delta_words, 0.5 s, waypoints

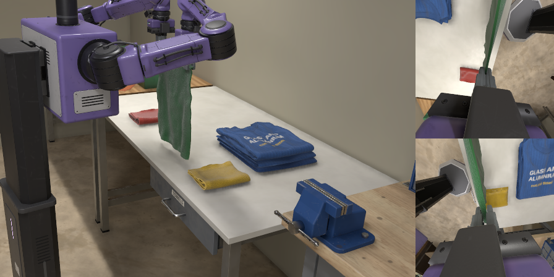R -46 366 1583, 0 100 -1, 88 1 47, 12. L -163 365 1798, 1 100 0, -88 0 -48, 3. Base. Camera 1546, 2 37 93, 100 -5 0

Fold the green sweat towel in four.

R left 10 down 7 away 5 close 6 L left 11 down 7 away 6 tipaway 0 close 3 B500500500
